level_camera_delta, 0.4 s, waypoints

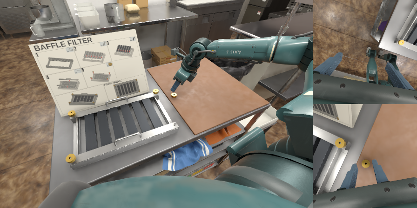R 89 411 511, -30 94 18, 50 0 86, 38. L -394 249 47, -1 100 0, 87 1 50, 110. Base. Head -30 46. Camera 488, 0 72 69, 100 0 0

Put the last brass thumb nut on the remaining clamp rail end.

R497554500500500500500 L500500500
